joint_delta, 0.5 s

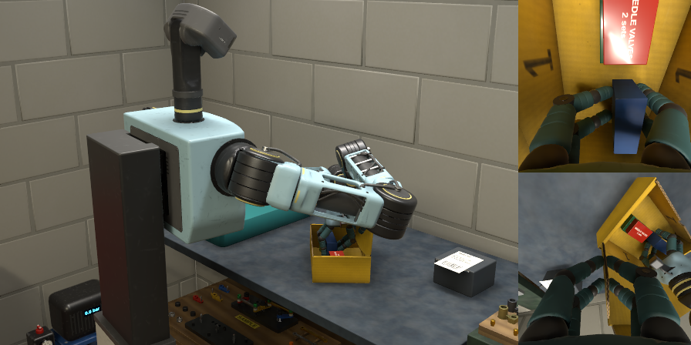R joints 69 33 -75 104 58 -84 -23, 519 -69 1029, 33 11 -94, -3 99 11, 0, tips 19 -7 131, 19 7 131, -19 9 130, -19 -6 130. L joints 53 2 -42 43 34 -85 -7, 589 104 877, 3 -2 -100, -84 54 -3, 29, tips 19 49 131, 19 3 121, -19 3 121, -19 50 131. Torso joints 799. Base. Camera -580 -1222 1669, 53 79 -30, 83 -56 -1

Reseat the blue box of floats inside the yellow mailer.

R500500501500502499500500t500508496i500487494m500489495r500509496 L492499493522501490486495t500500500i500504498m500506496r500498500
